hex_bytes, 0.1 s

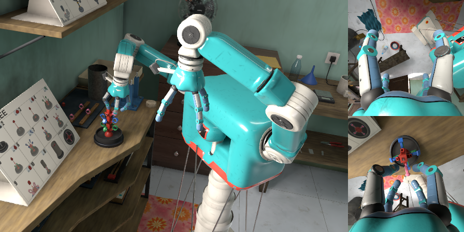R -172 685 1226, -14 98 11, 98 13 12, 41, tips 0 -27 123, 27 0 123, 0 26 123, -27 0 123. L 70 419 759, 0 100 0, -52 0 86, 126, tips 0 73 123, 73 0 123, 0 -73 123, -73 0 123. Base. Camera 1679, 5 49 87, 99 -10 0

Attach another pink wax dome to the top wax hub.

83677F7C48157FA9B9AB0800800800800800800800800800800800800800800800800800800000800800800800800800800800800800800800800800800
